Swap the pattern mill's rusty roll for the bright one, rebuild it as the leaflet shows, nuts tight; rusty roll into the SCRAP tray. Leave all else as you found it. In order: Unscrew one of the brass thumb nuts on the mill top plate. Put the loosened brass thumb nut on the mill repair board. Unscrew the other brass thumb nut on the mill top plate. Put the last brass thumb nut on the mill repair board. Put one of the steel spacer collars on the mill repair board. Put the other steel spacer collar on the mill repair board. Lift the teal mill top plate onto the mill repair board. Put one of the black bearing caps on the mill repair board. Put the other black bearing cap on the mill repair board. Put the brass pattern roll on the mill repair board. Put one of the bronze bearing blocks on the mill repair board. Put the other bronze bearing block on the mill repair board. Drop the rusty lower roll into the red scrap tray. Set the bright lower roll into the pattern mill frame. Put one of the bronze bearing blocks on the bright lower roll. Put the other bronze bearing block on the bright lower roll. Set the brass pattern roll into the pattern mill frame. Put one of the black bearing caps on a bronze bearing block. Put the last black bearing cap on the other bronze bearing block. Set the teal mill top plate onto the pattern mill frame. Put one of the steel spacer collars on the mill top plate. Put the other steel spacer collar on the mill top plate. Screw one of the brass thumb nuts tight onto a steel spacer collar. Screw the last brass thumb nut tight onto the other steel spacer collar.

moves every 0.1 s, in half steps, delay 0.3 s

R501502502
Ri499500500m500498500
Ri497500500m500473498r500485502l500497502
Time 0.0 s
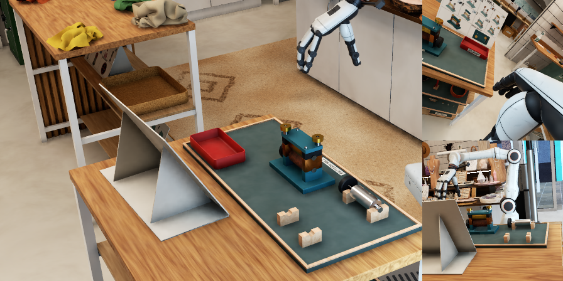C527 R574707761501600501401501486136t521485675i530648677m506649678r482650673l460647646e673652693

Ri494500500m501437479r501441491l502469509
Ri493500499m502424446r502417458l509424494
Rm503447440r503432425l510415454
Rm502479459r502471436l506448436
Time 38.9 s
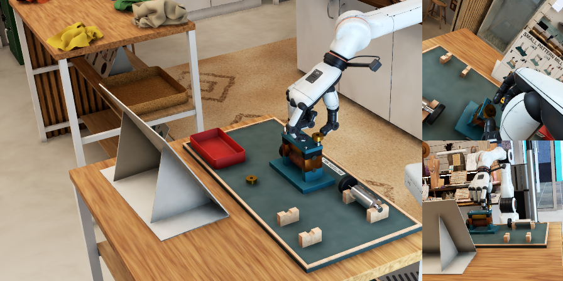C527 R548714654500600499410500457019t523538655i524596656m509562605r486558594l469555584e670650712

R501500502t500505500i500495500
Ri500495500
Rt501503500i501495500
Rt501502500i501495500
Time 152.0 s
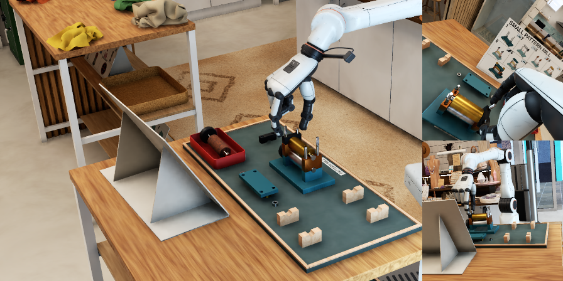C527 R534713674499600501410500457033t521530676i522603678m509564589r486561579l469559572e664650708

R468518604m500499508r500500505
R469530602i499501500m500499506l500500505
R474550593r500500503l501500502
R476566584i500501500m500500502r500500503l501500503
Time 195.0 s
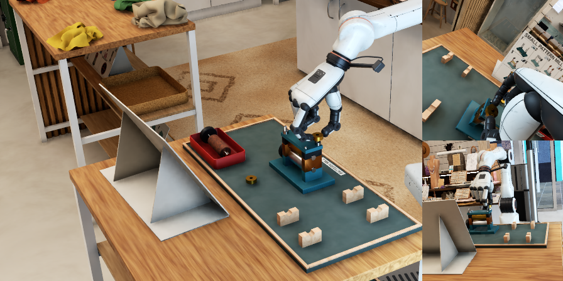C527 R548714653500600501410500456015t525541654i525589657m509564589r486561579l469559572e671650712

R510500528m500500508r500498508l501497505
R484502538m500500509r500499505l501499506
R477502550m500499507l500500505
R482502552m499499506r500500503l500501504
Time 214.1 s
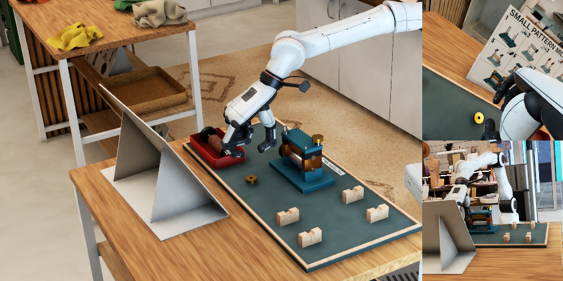C527 R505728658502600501407502463021t524537655i524596656m509562605r486557594l470556585e634654701

hold
R502500504
R501502502500500500500
hold
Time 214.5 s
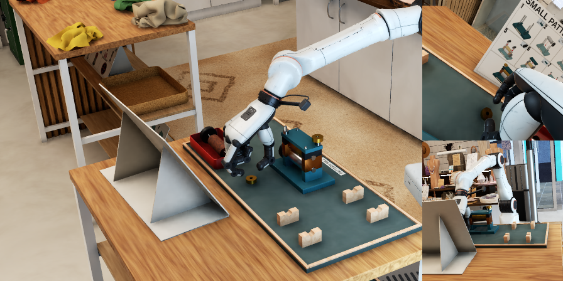C527 R504739658500600500410500457021t524537655i524596656m509562605r486557594l470556585e631655701

hold
hold
R503518501
R501536502
R501536502
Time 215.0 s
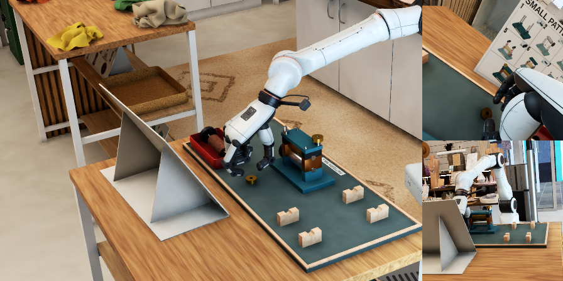C527 R504739658500600500410500457021t524537655i524596656m509562605r486557594l470556585e631655701

R502522504
R502510504
R501504502
hold
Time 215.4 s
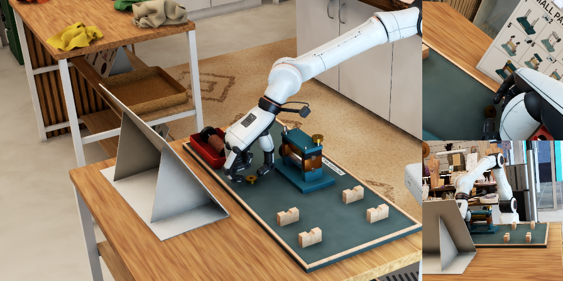C527 R504745658500600500410500457021t524537655i524596656m509562605r486557594l470556585e629656700

Rt501503500i500498501
Rt501505500i500496501
Ri500495500
Rt500503500i500495500
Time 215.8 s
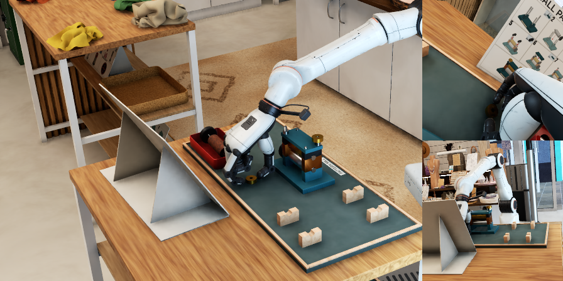C527 R504746658500600500410500457021t524537655i524596656m509562605r486557594l470556585e629656700

Ri501495500
Rt500502500i501495500
Rt500502500i501494500
Rt500499499i500499499
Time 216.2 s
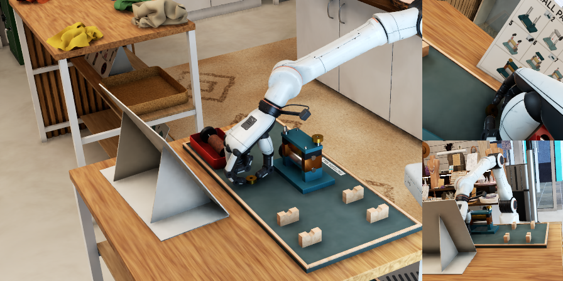C527 R504746658500600500410500457013t525542655i524591657m509562605r486557594l470556585e629656700

Rt500501498i500497498m500500499r500500498l500500499
Rt500504498i500495497m500500495r500500496l501500496
Rt501506498r500500496
Rt501507498i501494498m500500495r500500496l501501496
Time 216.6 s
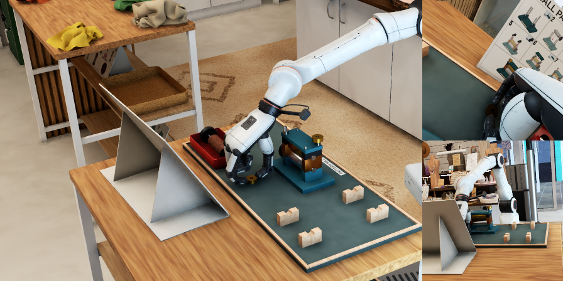C527 R504746658500600500410500457012t524542655i525588657m509562605r486557594l470556585e629656700

Rm500500496r500500496l501501496
Rm500500496r500500496
Rm500500496r500501496l500501497
R504498503m500500496r499501496l500501497
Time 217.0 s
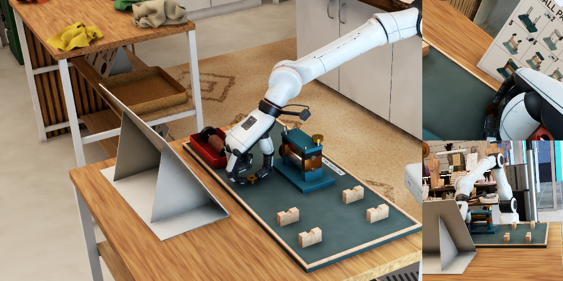C527 R504746658500600500410500457010t525543654i525587656m509562599r486557589l470556580e629656700

R504482503m500500496r499501496l500501497
R501462502m500501496r499501497l500501497
R501436502
R505416504m500502498r500502498l500501498
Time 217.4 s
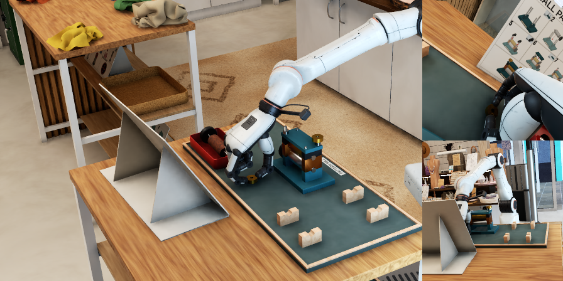C527 R504745658500600500410500457010t525543654i525587657m509562594r486557583l470558575e629656700

R507406505
R511404508
R519406510m500500499r499502499
R529410517
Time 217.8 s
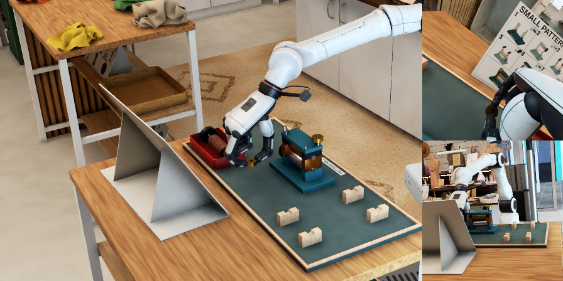C527 R505730658500600500410500457011t525543654i525587657m509564590r486559580l469559573e632654701

R549434529
R566458540
R579482547
R580500546
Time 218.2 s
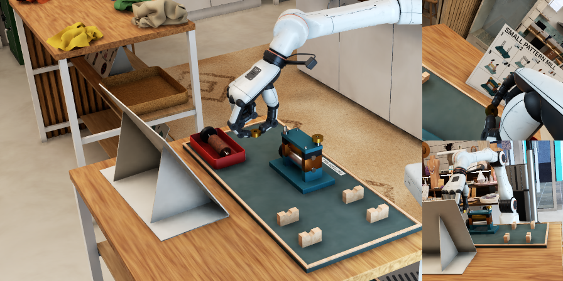C527 R509710661499600500410499457011t525543654i525587657m509564589r485561579l469559572e637653703

R563518535
R540528524
R518524513
hold
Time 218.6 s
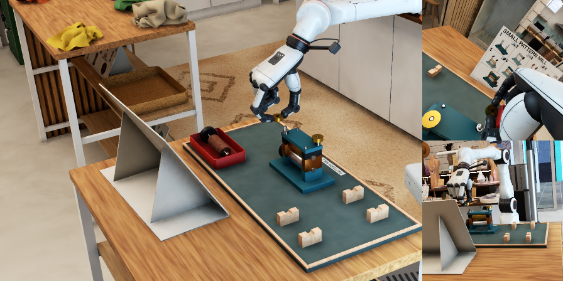C527 R525707670499600500410499457011t525543654i525587657m509564589r485561579l469559572e654650707

hold
hold
R504502503
R504506503
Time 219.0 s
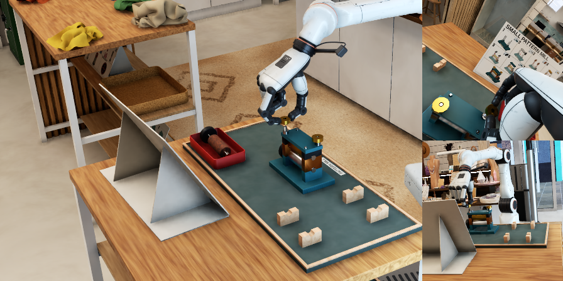C527 R529710672500600500410500457011t525543654i525587657m509564589r485561579l469559572e659650708

R505508504
R504510503
R502510504
R502510504
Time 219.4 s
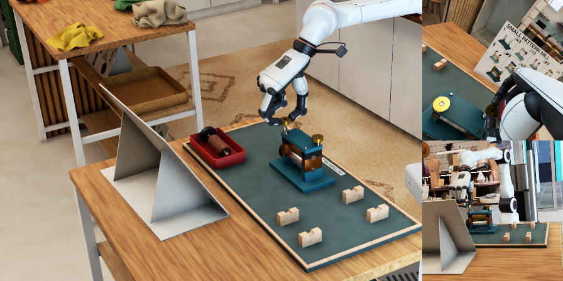C527 R529711672500600500410500457011t525543654i525587657m509564589r485561579l469559572e659650708

R502510504
R501510502
R503510501
hold
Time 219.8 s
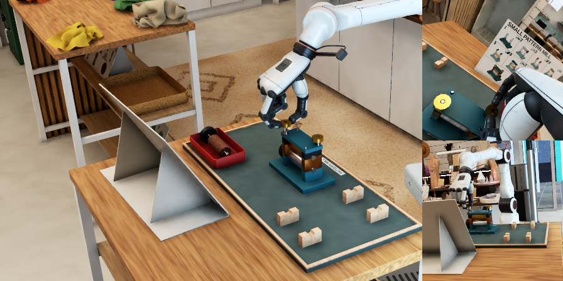C527 R529713672500600500410500457011t525543654i525587657m509564589r485561579l469559572e659650708

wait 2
Rt500504499i501495498
Rt500501500i500498500
Rt500499500i500501500
R504500500t500499500i500501500
R511504486t500498500i500502500
R521506471t500497500i500502500
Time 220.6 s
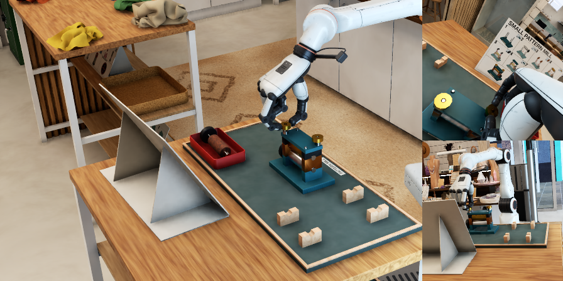C527 R529714672500600500410500457012t524543655i525588657m509564589r485561579l469559572e659650708

R532504483t500494500i499507499m500499503r500499502l500499502
R532500510t500496500m500499508
R510500528m500497510r500497508l501497507
R484502538m500499510r500498506l501499504
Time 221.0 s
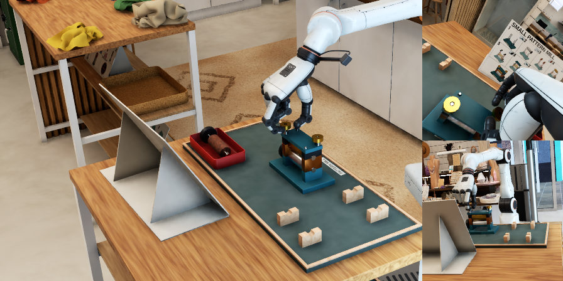C527 R532715668500600500410500457016t524540655i525591657m509564589r485561579l469559572e660650708

R477502550m500500508l501498507
R480502553i500496499r500500503l501499506
R464500521i500494499m500500503
R444502484r500500503
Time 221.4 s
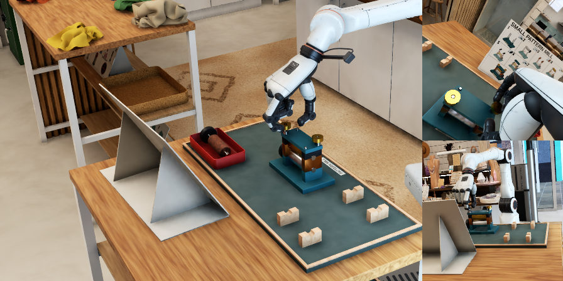C527 R532715673500600500410500456023t524536654i524601657m509561601r486558587l469557578e663650708

R470504464i500499500m500500501r500500503l501500501
R512502462i500501500r500500503
R525498458r500500503
R522500455t504504500
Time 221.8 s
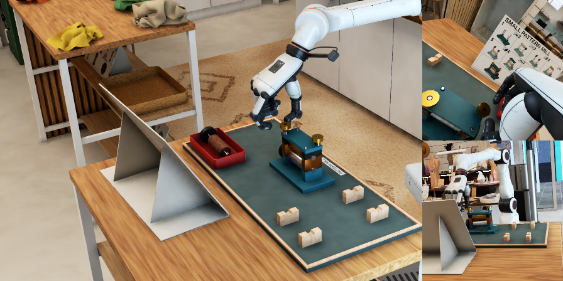C527 R524715675501600500410501457021t524536655i524595656m509561605r486558590l469556584e655650707

R540502482t504507499
R558502520t502506499
R532500540t500501499
R493500542t499499500
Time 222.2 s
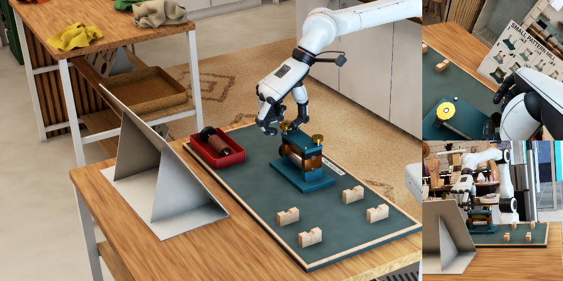C527 R529715666500600500410500457023t524535655i524596656m509562605r486558594l470555584e657650707

R478502550
R483502549i500495499
R464502518i500494499
R444502484i500496499
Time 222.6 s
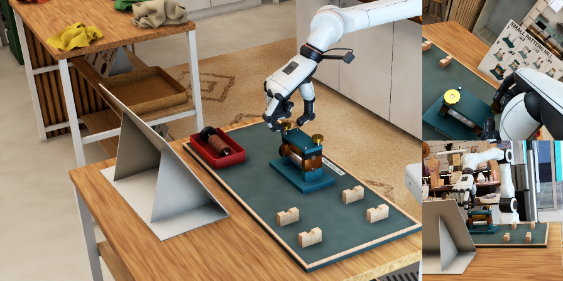C527 R532715673500600500410500456022t524537655i524600657m509562605r486558594l470555584e663650708

R469504466i500499500
R510502463i500501500
R525498458t502501500
R523500454t505504499
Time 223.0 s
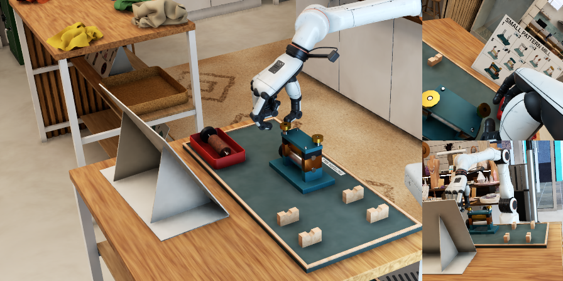C527 R524715674501600500410501457020t523537655i524595656m509562605r486558594l470555584e655650707

R540502482t506506498
R558502520t504506498
R534500539t500501500
R493500542
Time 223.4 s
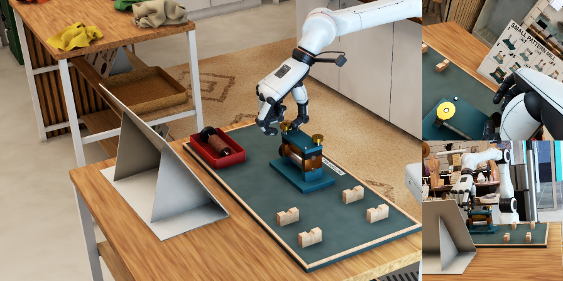C527 R529715666500600500410500457023t524535655i524596656m509562605r486558594l470555584e657650707

R477504550
R482504552t499499500
R464500518i500495499
R444500484i500496499
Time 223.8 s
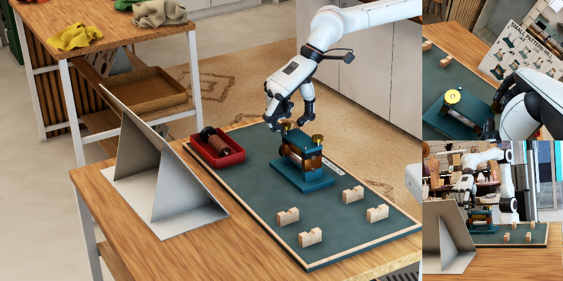C527 R532715673500600500410500456022t525538654i524600657m509562605r486558594l470555584e663650708

R470504464i500499500
R509502461i500501500
R525498458i500501500
R518502457t504504500
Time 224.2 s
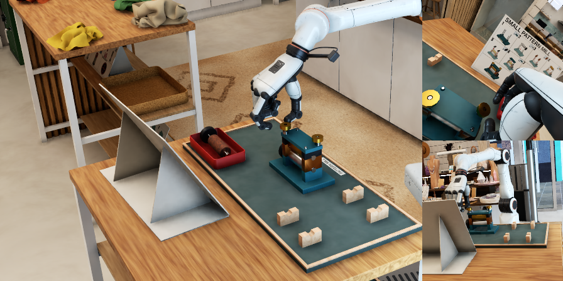C527 R524716675501600500410501457020t524537654i524595656m509562605r486558594l470555584e655650707

R513502491t505506499
R515502533t504507499
R512500536t502505499
Rt500502499
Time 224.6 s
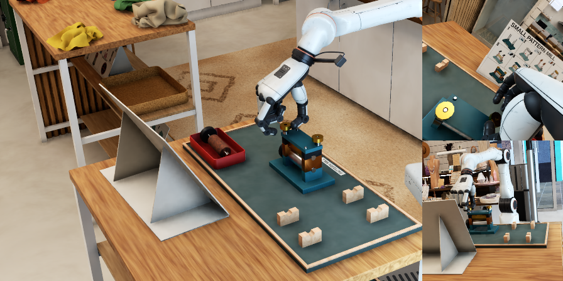C527 R528716667500600500410500457024t523533655i524596656m509562605r486558594l470555584e656650707

Rt498499500
Rt498498500
R503500501
R511500486
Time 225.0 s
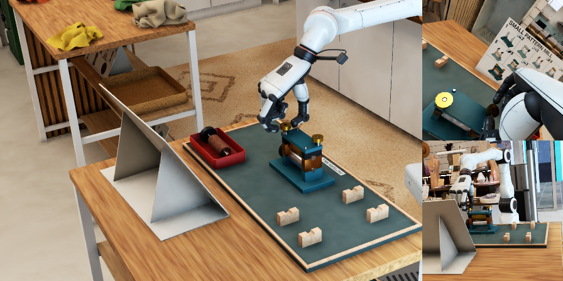C527 R529716672500600500410500457018t526539654i524596656m509562605r486558594l470555584e659650708

R519502472t500499500
R532502483
R534502509
R510500528
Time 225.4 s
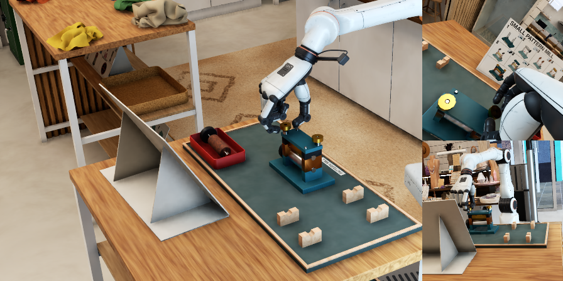C527 R530716669500600500410500457020t524537654i524596656m509562605r486558594l470555584e660650708

R484502538
R477502548
R482502552
R464502521i500494499
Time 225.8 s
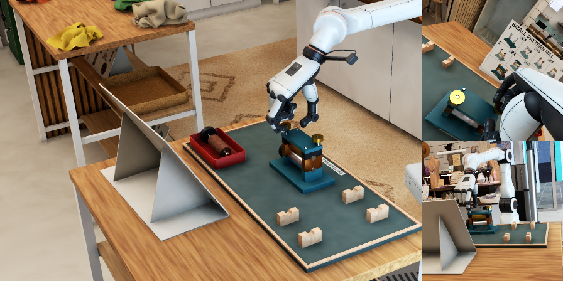C527 R534715671500600500410500456022t524537654i524599657m509562605r486558594l470555584e664650708

R444502484
R470504464i500499500
R509502461i500501500
R525498458
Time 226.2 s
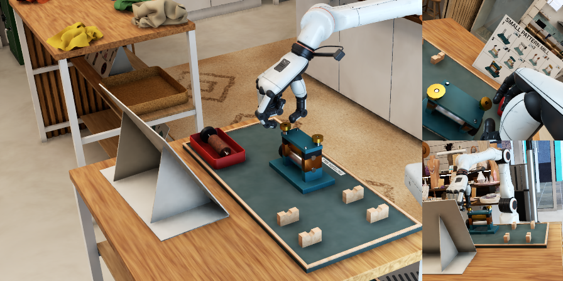C527 R527715677500600500410500457021t524536654i524596656m509562605r486558594l470555584e659650708

R523500454t504504500
R538502482t505506499
R557502518t503506499
R534500539t500501500
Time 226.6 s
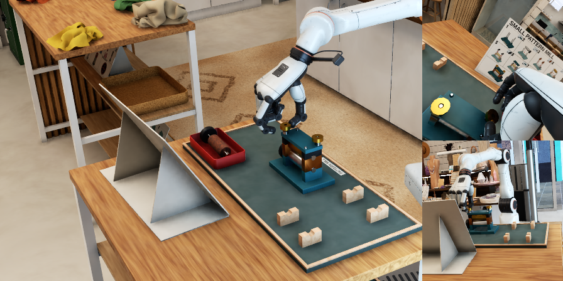C527 R527715669500600500410500457026t522532655i524596656m509562605r486558594l470555584e656650707

R493500542
R477504548
R481504550t499499500i500495499
R464502518i500494499
